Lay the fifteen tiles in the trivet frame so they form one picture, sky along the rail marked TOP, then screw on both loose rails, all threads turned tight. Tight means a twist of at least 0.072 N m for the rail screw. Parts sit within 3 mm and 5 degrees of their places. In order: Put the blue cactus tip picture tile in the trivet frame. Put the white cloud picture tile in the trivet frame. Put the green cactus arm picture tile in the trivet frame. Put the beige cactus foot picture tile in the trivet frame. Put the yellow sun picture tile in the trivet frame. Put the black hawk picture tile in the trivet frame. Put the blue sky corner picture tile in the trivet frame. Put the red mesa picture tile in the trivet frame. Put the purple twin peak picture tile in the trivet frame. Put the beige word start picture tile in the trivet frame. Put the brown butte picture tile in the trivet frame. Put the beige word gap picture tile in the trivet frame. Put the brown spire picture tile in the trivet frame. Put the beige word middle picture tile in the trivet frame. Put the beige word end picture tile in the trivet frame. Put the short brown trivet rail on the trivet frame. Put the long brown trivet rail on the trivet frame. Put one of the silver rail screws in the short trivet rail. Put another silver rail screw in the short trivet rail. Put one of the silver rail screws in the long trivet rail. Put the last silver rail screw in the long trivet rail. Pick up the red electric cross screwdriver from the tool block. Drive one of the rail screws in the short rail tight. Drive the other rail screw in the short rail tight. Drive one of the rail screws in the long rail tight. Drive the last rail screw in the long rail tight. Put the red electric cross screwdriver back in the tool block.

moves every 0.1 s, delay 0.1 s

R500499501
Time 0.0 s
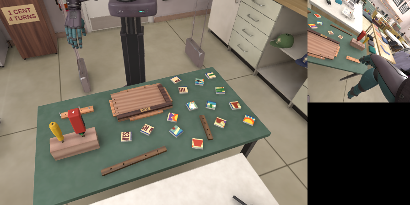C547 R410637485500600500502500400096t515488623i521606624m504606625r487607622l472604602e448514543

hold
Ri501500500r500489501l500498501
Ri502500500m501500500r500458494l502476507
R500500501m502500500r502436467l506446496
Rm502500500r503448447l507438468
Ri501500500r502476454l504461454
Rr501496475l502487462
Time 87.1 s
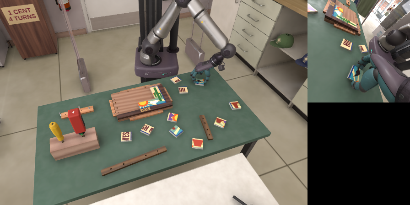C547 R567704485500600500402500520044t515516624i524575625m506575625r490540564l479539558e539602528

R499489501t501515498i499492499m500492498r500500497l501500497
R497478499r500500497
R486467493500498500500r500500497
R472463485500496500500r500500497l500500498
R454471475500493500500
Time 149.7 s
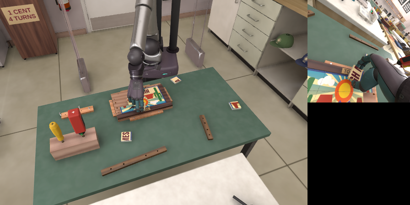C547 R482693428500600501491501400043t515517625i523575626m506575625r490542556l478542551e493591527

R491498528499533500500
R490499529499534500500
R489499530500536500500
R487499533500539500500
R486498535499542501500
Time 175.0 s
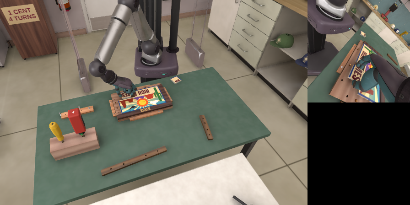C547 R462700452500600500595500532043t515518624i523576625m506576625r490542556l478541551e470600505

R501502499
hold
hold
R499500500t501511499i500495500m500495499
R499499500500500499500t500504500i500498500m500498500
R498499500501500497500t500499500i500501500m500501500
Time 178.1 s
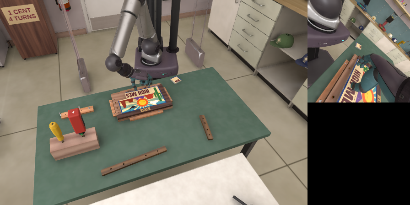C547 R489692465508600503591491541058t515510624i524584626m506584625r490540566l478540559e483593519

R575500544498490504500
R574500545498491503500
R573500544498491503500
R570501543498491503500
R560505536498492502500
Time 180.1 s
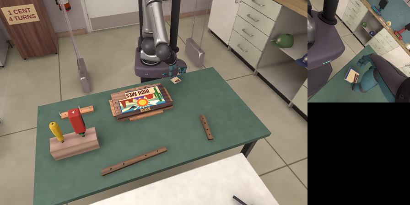C547 R533697490500600500582500558058t515510624i524584626m506584625r490540566l478540559e495590536

hold
hold
R499508500500499500500
R499517500
R499523500
R499523500500499500500
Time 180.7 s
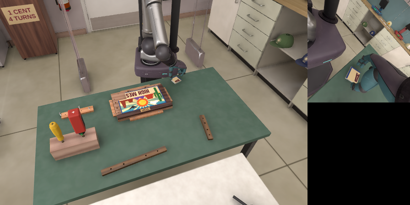C547 R532700489500600500581500558058t515510624i524584626m506584625r490540566l478540559e494590532

R499516501
R499509501
hold
hold
hold
Rt500506500i500494500m500494500
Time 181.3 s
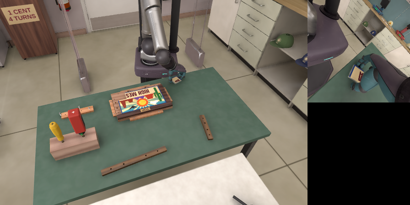C547 R532704490500600500581500559058t515510624i524584626m506583625r490540566l478540559e493590528

Rt500503500i500499500m500499500
Rt500508500i500497500m500496500r500500499l500500499
Rt501514499i499494500m500494499r500500497l501500497
R499498500t501516498i499493499m500493499
R499489500t501515498i499492499m500493499r500500497
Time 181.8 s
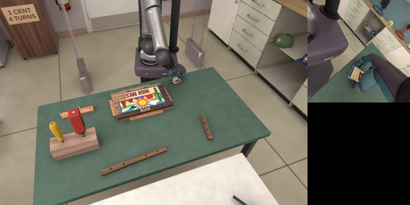C547 R532704490500600500581500559044t516519624i523578626m506578625r490540563l479540557e493590529

R499477499500498500500t500513498i500491499m500492499r500500497l500500498
R498467496500489500500l500500498
R496464492500478500500r500500497l500500498
R494473486500467500500i499493499r500500497l500501498
R492484483500461500500
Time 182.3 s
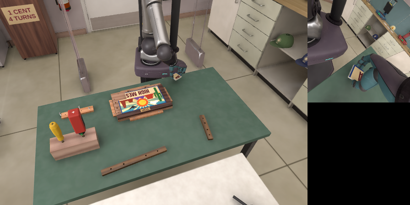C547 R532694488500600500570500572043t515518624i524577625m506577625r490540559l479540554e494590532

R491493481500457500500t501514497m500493498r500501498l500501498
R491497480500456500500
R491499480500455500500
R492499480500455500500r499501499l500501499
R492500481500455500500
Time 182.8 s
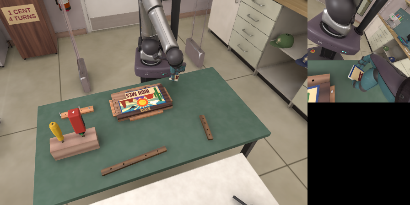C547 R529693481500600500525500597043t515518624i523577625m506577625r490541558l478541552e491592519

R492500481500456501500
R493500484500462501500i500493499r500501499l500500499
R494499487500470501500
R496499493500480500500
hold
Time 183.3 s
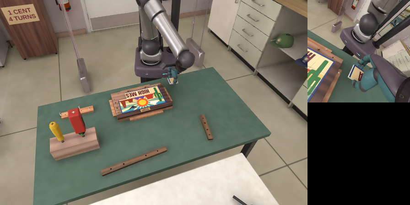C547 R526693474500600500472500596043t515518624i524577625m506577625r490542556l478542551e491595507

hold
hold
hold
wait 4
Rt502514498r500501500
hold
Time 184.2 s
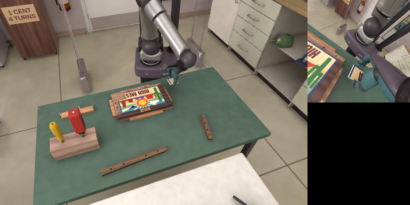C547 R526693474500600500468500595043t515518624i524577625m506577625r490542556l478542551e491595506

hold
B501497500
B503490500
B505478500
R497499501 B508466500
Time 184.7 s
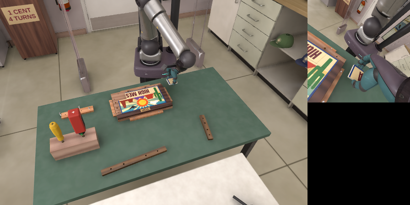C547 R523693473500600500468500595043t516518624i524577625m506576625r490543556l478542551e487595505

B511455500
B514446500
B516439501
B517435501
B517433500
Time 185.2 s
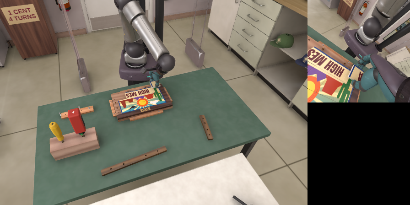C547 R494693465500600500468500595043t516518624i524577625m506576625r490543556l478542551e460595498

B516433500
B516436500
B515440501
B514447500
B512455500
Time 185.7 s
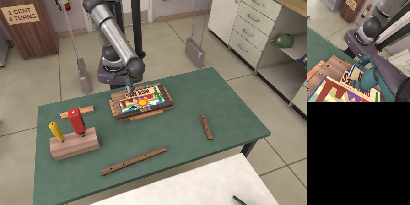C547 R465693457500600500468500595043t516518624i524577625m506576625r490543556l478542551e434595491

B509465500
B506476500
B503488500
hold
hold
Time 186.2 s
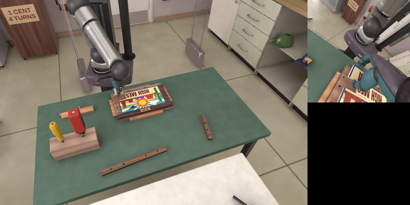C547 R451692454500600500468500595043t516518624i524577625m506576625r490543556l478542551e417595486

hold
hold
hold
hold
hold
R500503502
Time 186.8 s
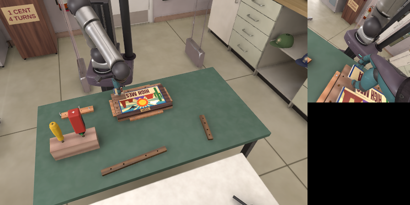C547 R452693454500600500468500595043t516518624i524577625m506576625r490543556l478542551e417595486

R501506502
R501508503
R501507502
R500505502
R500502501499501500500
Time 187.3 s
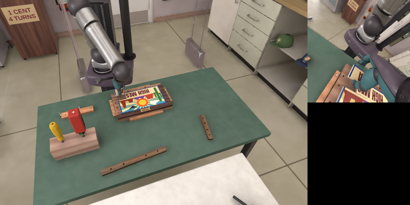C547 R452695454500600500468500595043t516518624i524577625m506576625r490543556l478542551e417596485

hold
hold
hold
R499503501500499500500
R499507501500498500500
R500512501
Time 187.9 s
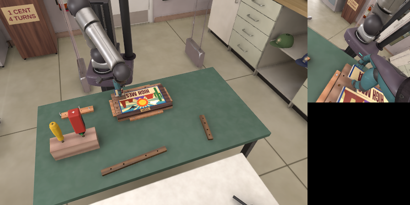C547 R453696454500600500468500595043t516518624i524577625m506576625r490543556l478542551e417596484

R501513501
R502512502
R503508502
R502504502
hold
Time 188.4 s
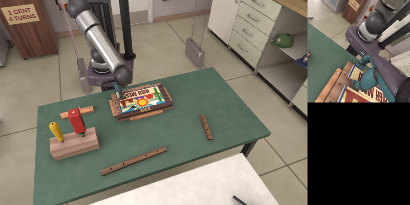C547 R453700454500600500467500594043t516518624i524577625m506576625r490543556l478542551e418597481

hold
hold
R499500502t500511499i499495500m500495499
R499499502t500504500i500498500m500498500
R498499503498500499500t500499500i500501500m500501500
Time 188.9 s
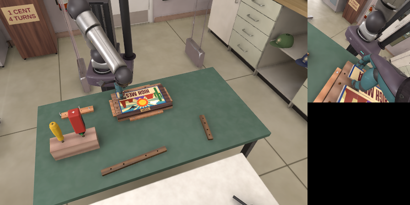C547 R454700454500600500467500594043t516518624i524577625m506576625r490543556l478542551e418597481

R498498502495500498500t500497500i500503500m500503500
R498496502490501496500t500495500i500505500m500505500
R499494501487501495500t500493500i500506500m500507500r500498503l501499504
R500494499486501495500t500495500i500504500m500504500r500497504l500499503
R502495495489501496500r500498506l501498506
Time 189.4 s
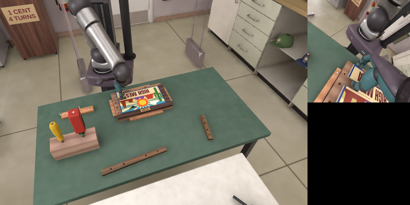C547 R454699454503599490468510594056t516512625i524583626m507583625r490542558l478541552e418594490

R503497491l500499503
R504499487t499500500r500500503l500500503
R504499486498500499500r500500502l500500502
R504500488r500500502
R503499491r500500502
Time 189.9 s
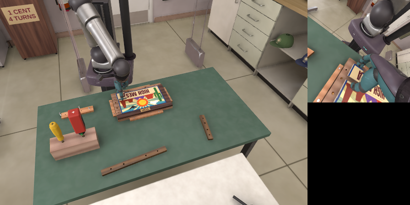C547 R455698450506598482469519593058t515510625i524584626m507583625r490540563l478540558e418594490

R502499494r500500502l501500501
hold
R499500500l500500501
R498500504i500499500
R497499508
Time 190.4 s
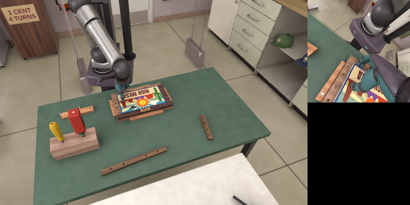C547 R456698448506598482469519593059t515510625i524584626m507584625r490540566l479540559e418595489

R497495509
R498490508501501500500
R508485501504505501500
R521482492506511502500
R541485482507519502500
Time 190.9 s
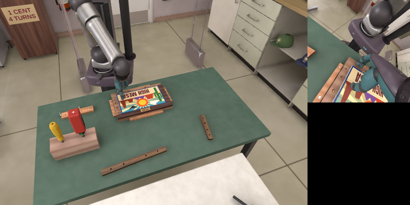C547 R456696450505598483471518594058t515510625i524583626m507583625r490540566l478540559e418594490

R558490473506527501500
R570495468505533500500
R576498466504536500500
R578499466504537500500
R579500466504537499500
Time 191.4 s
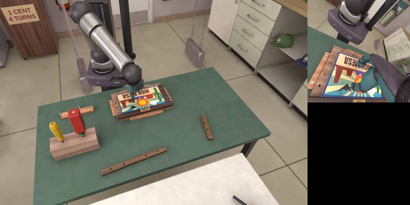C547 R479692439499600490507510599058t515510625i524583626m507583625r490540566l478540559e425603470

R579500465503537498500
R579499465503538498500
R579499464502538497500
R579499464502538497500
R579499464502538497500
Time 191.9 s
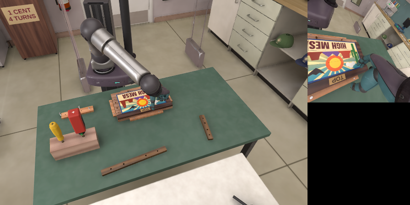C547 R509693426497600496553505585058t515510625i524583626m507583625r490540566l478540559e437615458

R579499465502538497500
R579499465501538496500
R579499465501538496500
R578499465501537496500
R575499466500536496500
